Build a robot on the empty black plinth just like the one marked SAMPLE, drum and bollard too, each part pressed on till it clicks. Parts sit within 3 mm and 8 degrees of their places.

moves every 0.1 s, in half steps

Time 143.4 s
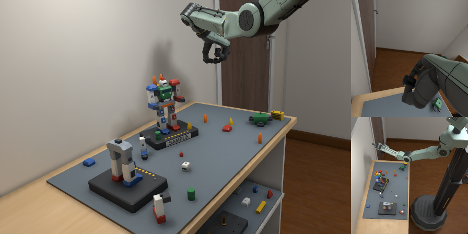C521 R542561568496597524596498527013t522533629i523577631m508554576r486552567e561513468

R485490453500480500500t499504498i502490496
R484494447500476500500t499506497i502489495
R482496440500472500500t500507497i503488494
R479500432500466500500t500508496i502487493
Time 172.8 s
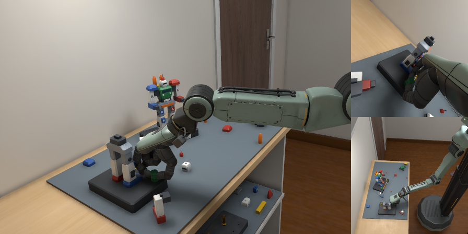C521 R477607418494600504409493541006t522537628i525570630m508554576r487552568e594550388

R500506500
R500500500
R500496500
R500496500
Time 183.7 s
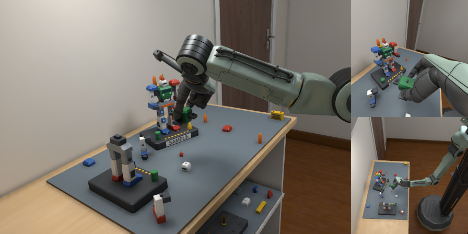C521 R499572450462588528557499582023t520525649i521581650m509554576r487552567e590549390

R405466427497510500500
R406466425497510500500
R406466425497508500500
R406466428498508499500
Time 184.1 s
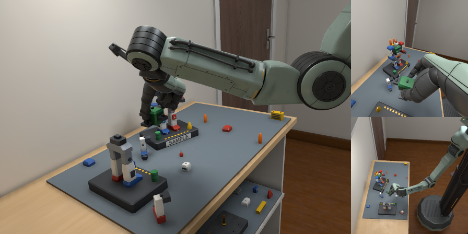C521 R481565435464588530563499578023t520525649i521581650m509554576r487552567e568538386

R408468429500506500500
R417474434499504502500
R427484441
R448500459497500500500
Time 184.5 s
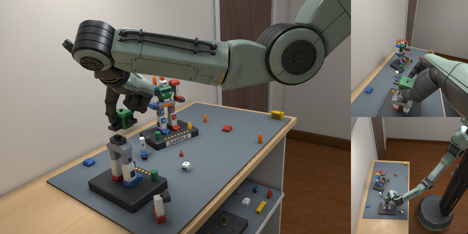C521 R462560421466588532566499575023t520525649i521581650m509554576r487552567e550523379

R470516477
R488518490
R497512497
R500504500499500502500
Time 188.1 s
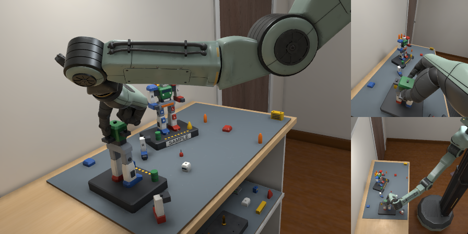C521 R458567418465589531566500575023t519525649i520580650m509554576r487552567e546518378

R500494500t500499500i500500499
R501492498i500500499
R501486498t500499500i500501500
R502478501500498500500t500498500
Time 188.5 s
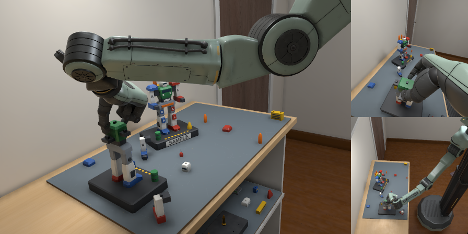C521 R458564417465589531566500575025t519524649i520582649m509554576r487552567e546518378

R503454515497494497500t500496500i500502500
R508438533495486493500t500495499i499506500m500499504r500499503
R515466560493478489500i499508500m500499508r500499506
R520506585493470484500t500499500m500498509r500499506
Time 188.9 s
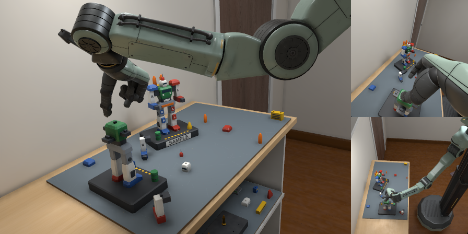C521 R460556427468592522556499583032t519519649i519589649m509552582r487550572e549521382

R520532591493464481500t500501500m499500507r500499507
R517540585493462481500t500502500i500501500m499500505r500499506
R516542580496460480500r500499504
R516540577497458479500m500500502r500499502
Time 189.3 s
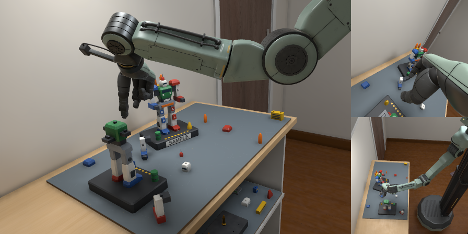C521 R463563443477597511532497595032t519520649i519591649m508552588r487549578e555527393

R516544577498458480500
R513546577501460480500
R516556571501462480500
R513564561503466481500
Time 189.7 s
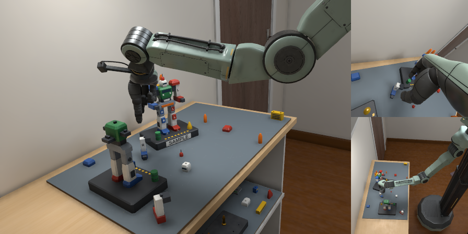C521 R468576461493600505498495600032t519521649i519591649m508552589r487548579e559528401

R510568547504472485500
R505566531503478490500
R504556517501486496500
R502544507501494498500
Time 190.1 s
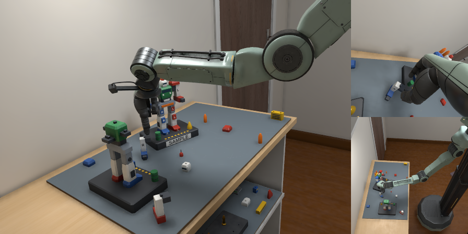C521 R469589467499600506483494598032t519521649i519591649m508552589r487548579e560528405

R502526501
R500512500
hold
hold
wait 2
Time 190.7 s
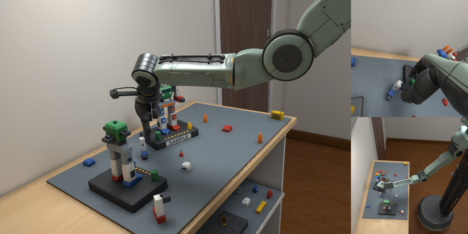C521 R469592467499600506483494598032t519521649i519591649m508552589r487548579e560528405

hold
R500510497t500504500i500497501
R500520497t500505500i500496501
R500526500500500503500t500505500i500495500
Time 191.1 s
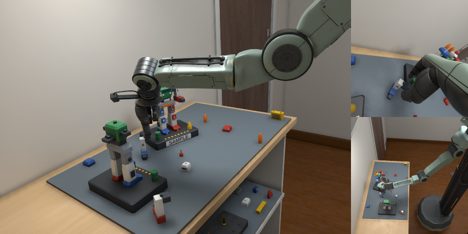C521 R469594467499600506483494598026t519524649i519588650m508552589r487548579e559528405

R500526500t500504500i501493500
R500520500500500500500t500504500i501494500
R500510500t500504500i500494500
R500504500t500504500i500494500
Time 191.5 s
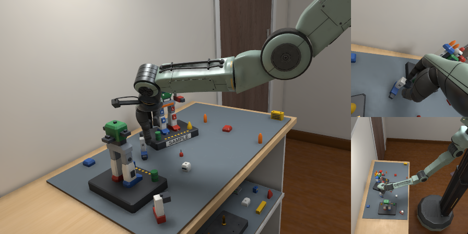C521 R469598467498600506483494598018t520529649i520581650m508552589r487548579e559528405

Rt500504500i500494500
Rt500505500i501494500
Rt500505500i501494500
Rt500505500i501494500
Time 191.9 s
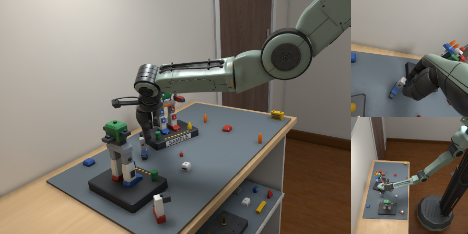C521 R469598467498600506483494598009t520534649i521574651m508552589r487548579e559528405

Rt500505500
Rt500504499i500494498
Rt501512496i502487495m500500497r500500497
R500502500t502519494i503481493m500500496r500500496
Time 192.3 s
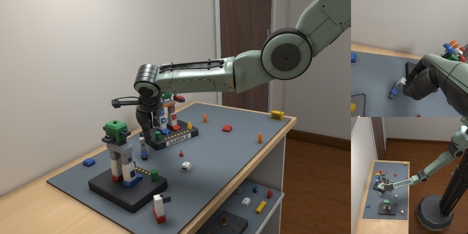C521 R469598467498600506483494598007t519535649i521571650m508552587r487548577e559528405

Rt502521493i503481493m500500496
R500502500t502521493i503481493m500500496r500500497
Rm500500496r500500497
Rt503520494m500500496r500500497
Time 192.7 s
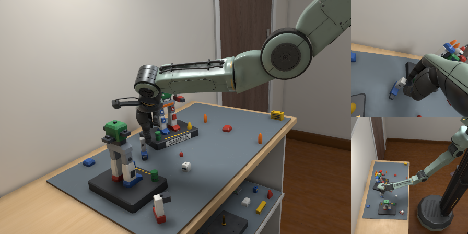C521 R469599467498600506483494598006t519536648i521571650m508552582r487549573e559527405

Rm500500496r500501497
R500498500
R500488500500498500500m500500497r500501497
R501476498500494500500
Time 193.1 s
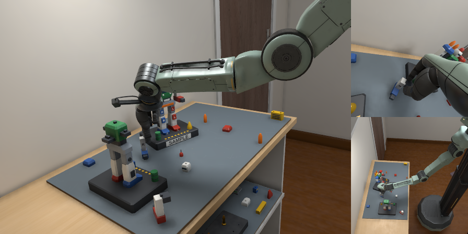C521 R469597467498600506482494598006t519536648i521571650m508553578r487550570e559528405

R508466491500484500500m500501498r500501498
R511458483500474500500
R512454479500468500500m500501498r500502499
R515456473500462500500
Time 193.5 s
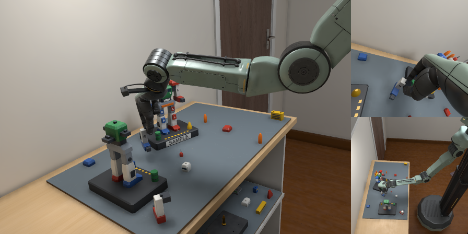C521 R471588463497600506462493592007t519536648i521571650m508554576r487552568e568535403

R520462464500454500500
R522466458500448500500
R526468454500444500500
R527470452498438499500
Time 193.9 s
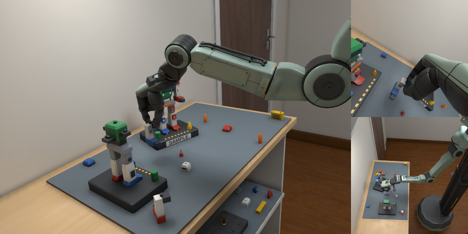C521 R477580453495600505428493569007t519536648i521571650m508554575r487552568e580543400

R524472450498436499500
R520472452497436500500
R516474450497434500500
R512472449498434499500
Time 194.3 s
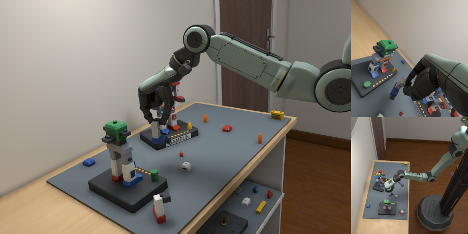C521 R481575444494600503406493532007t519536648i521571650m508554575r487552568e588547400

R503472447498434499500
R496470449497436500500
R489470448497436500500
R482470448498434499500t504521494
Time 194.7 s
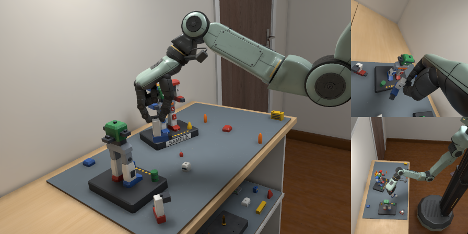C521 R480567431493600500403493477007t519536648i521571650m508554575r487552568e584544404

R474470447497434497500
R467468446497436497500
R461468444498440499500
R460472439498446499500
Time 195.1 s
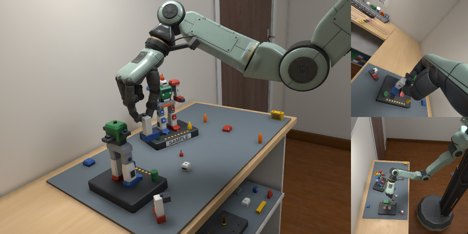C521 R473561418494600497424494435007t520536648i521571650m508554575r487552568e571536408

R460482439498460499500
R462496452498474499500
R470512480
R477518502
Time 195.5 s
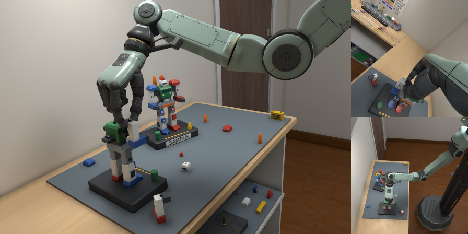C521 R466561410496600496436495423007t520536648i521571650m508554575r487552568e561528408

R488514508499500502500
R496506505
hold
hold
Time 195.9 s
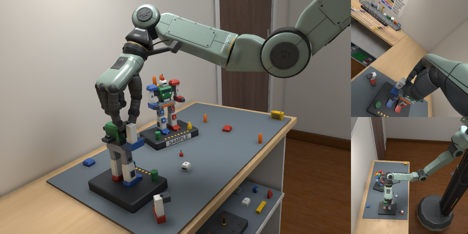C521 R465562411496600496436494423007t520536648i521571650m508554575r487552568e560527408

R500500500
hold
hold
hold
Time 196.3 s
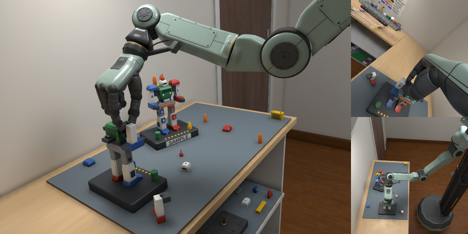C521 R465562411496600496436494423007t520536648i521571650m508554575r487552568e560527408

R499500502500500497500
R496500505500498497500
R495500503500498497500
R495502503500498497500
